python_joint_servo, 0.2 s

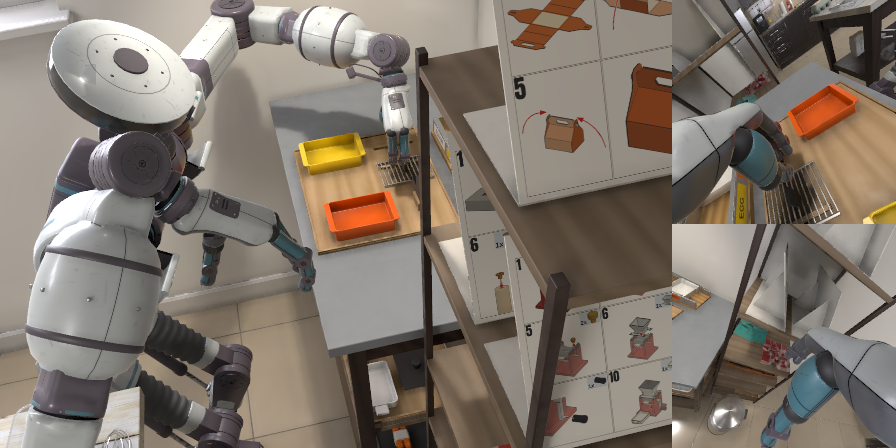R joints 130 83 -37 137 -73 110 -124, 383 -341 1305, 0 0 -100, 100 0 0, 119, tips 21 -14 152, 30 130 154, 6 130 155. L joints 117 84 -89 113 119 -65 -56, 575 385 960, 0 -1 -100, -23 97 -1, 13, tips 21 -41 153, 34 -75 154, 9 -75 154. Torso joints 399. Base. Camera 613 -1042 2038, -11 73 -67, 99 5 -10
right.servo_j([2.272, 1.443, -0.653, 2.390, -1.270, 1.918, -2.169])
right.gripper.move(0.119)
right.move_thumb(0.021, -0.014, 0.152)
right.move_index(0.030, 0.130, 0.154)
right.move_middle(0.006, 0.130, 0.155)
left.servo_j([2.043, 1.468, -1.557, 1.964, 2.082, -1.127, -0.976])
left.gripper.move(0.013)
left.move_thumb(0.021, -0.041, 0.153)
left.move_index(0.034, -0.075, 0.154)
left.move_middle(0.009, -0.075, 0.154)
torso.move(0.399)
base.move(0.000, 0.000, 0.000)

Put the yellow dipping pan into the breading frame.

right.servo_j([2.272, 1.443, -0.653, 2.390, -1.271, 1.920, -2.169])
left.servo_j([2.017, 1.586, -1.538, 2.050, 2.100, -1.135, -1.010])
left.move_index(0.033, -0.075, 0.154)
